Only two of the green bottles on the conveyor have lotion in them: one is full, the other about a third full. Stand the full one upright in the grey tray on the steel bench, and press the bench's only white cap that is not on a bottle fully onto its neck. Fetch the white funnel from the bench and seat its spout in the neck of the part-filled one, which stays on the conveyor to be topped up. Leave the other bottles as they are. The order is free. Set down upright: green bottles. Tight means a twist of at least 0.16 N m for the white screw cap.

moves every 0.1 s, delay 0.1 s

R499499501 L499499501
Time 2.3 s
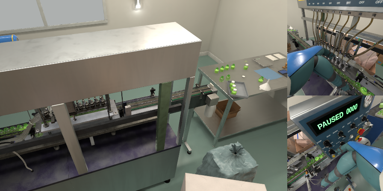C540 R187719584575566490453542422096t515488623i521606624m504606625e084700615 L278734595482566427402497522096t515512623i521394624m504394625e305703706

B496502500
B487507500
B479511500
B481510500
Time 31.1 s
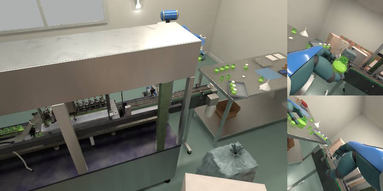C540 R601763750521594472577467445052t515513624i521580625m504580625e507775768 L673783775444535425420501560042t516484624i522427625m505427625e707776905

B503533500
B504540500
B505546500
B506551500
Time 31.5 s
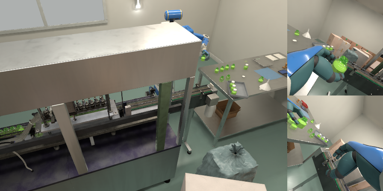C540 R615763753520594472577467445052t515513624i521580625m504580625e519775771 L687783778444534425420500560042t516484624i522427625m505427625e718776908

B506556500
B506561500
B506564500
B507568500
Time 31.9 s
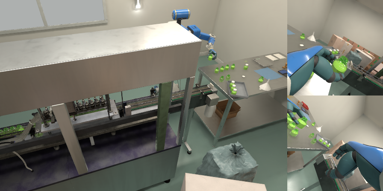C540 R642763759520594472577467445052t515513624i521580625m504580625e548775778 L715783785444534425420500560042t516484624i522427625m505427625e748776915

B507571500
B508573500
B508574500
B508573500
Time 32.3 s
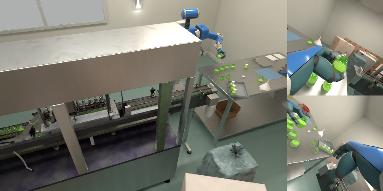C540 R669763766520594472577467445052t515513624i521580625m504580625e570775783 L742783791444534425420500560042t516484624i522427625m505427625e771776920

B507572500
B507570500
B507569500
B507566500
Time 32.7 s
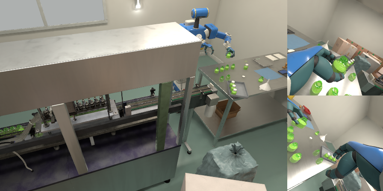C540 R700763773520594472577468445052t515513624i521580625m504580625e601775790 L772783798444534425420500560042t516484624i522427625m505427625e801776927

B506562500
B506558500
B505553500
B505548500
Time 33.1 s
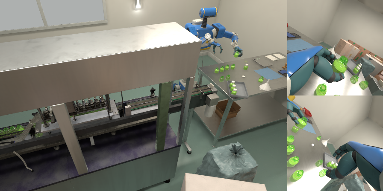C540 R728763780520594472577468445052t515513624i521580625m504580625e632775798 L801784805444534425420500560042t516484624i522427625m505427625e833776934

B504541500
B504535500
B503527500
B502520500
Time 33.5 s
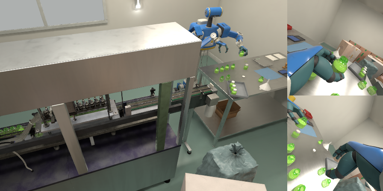C540 R742763783520594472577468445052t515513624i521580625m504580625e644775801 L815784808444534425420500560042t516484624i522427625m505427625e845776937

B501513500
B501507500
B507506500
L497498500 B519512500
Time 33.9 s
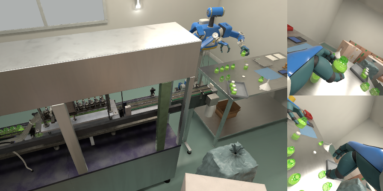C540 R746762784520594472577467445052t515513624i521580625m504580625e651775801 L819783809444534425420500560042t516484624i522427625m505427625e852776938

B531521500
B537526499
B536526499
B528520500
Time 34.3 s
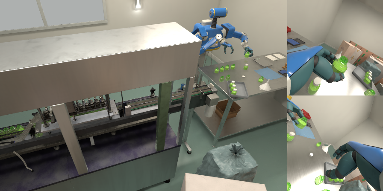C540 R757763773520594472577467445052t515513624i521580625m504580625e661775794 L830783799444535425420500560042t516484624i522427625m505427625e862776930

B515510500
hold
hold
hold
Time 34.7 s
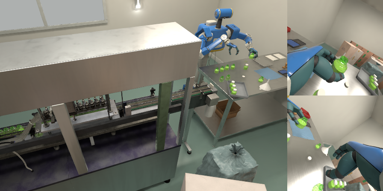C540 R765762771520594472577468445052t515513624i521580625m504580625e668775789 L837783796444534425420500560042t516484624i522427625m505427625e870776925

hold
hold
hold
hold
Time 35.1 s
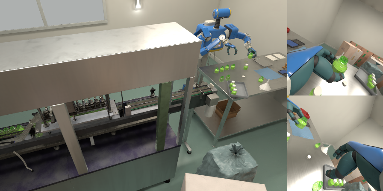C540 R764763770520594472577468445052t515513624i521580625m504580625e669775788 L836784795444534425420500560042t516484624i522427625m505427625e869776925

hold
hold
hold
R505505497501499500500
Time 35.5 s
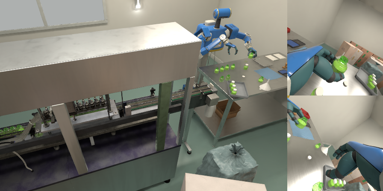C540 R764763771520594472577467445052t515513624i521580625m504580625e669775788 L837783796444534425420500560042t516484624i522427625m505427625e869776925

R514512494502499501500
R525520491503498502500
R533526488504498502500
R538531486505498502500
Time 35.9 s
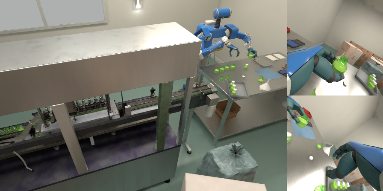C540 R772769767518595476579471446052t515513624i521580625m504580625e673776788 L836783795444534425420500560042t516484624i522427625m505427625e869776925

R539533485505497502500
R540534485505497502500
R540533485505497502500
R541533485504497502500
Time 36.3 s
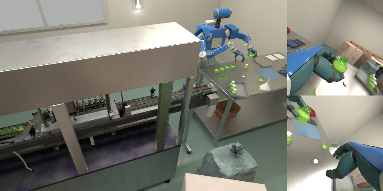C540 R791786760515598486582480447052t515513624i521580625m504580625e689781787 L837783795444534425420500560042t516484624i522427625m505427625e869776925

R540534485504497502500
R536538486505498503500
R531541486506498504500
R522542488506499506500
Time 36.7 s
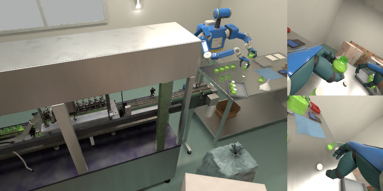C540 R805800755511599492585487448052t515513624i521580625m504580625e700782788 L837783795444534425420500560042t516484624i522427625m505427625e869776925

R514541491505500507500
R508532495504500506500
R504522497502500504500
R501509499501500502500
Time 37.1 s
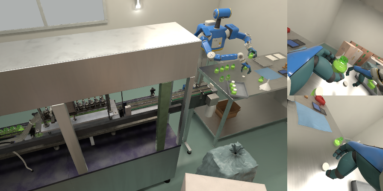C540 R811817752501600500586499449052t515513624i521580625m504580625e712783790 L837784795444534425420500560042t516484624i522427625m505427625e869776925

R499503500
hold
hold
Lt502469491
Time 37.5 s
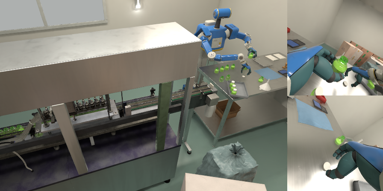C540 R811818752500600500586500448052t515513624i521580625m504580625e713783791 L837783795444534425420500560042t516484624i522427625m505427625e869776925

hold
R498499500t500501500
R498506500t500505500i500497500m500499500
R498514500t500503500m500497500
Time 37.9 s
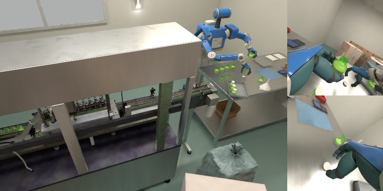C540 R811818751500600500586500448051t515514624i521580625m504580625e712783791 L837783795444534425420500560042t515484624i522427625m505427625e869776925

R499519500t500505500i500496500m500498500
R499519500t500500501i500499500m500501500
R499516500m500499500
R498513500499500500500t500499500i500501500m500499500
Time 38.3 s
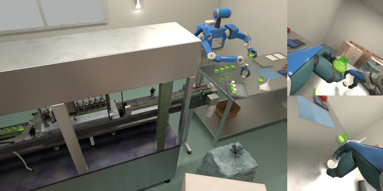C540 R812826751500600500586500449046t515517625i521576626m504579625e713786792 L837783795444534425420500560042t515484624i522427625m505427625e869776925

R498507501
hold
hold
Rt500505500i500495500m500495500 Lt504469492
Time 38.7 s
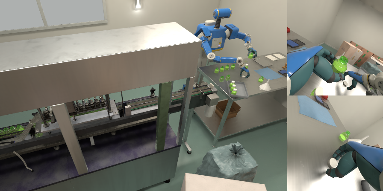C540 R811829751500600500586500449046t515517624i521577626m504577625e713788793 L837783795444534425420500560042t515484624i522427625m505427625e869776925

hold
Rt500505500i500495500m500495500
Rt500504500i500494500m500495500
Rt500504500i500494500m500495500
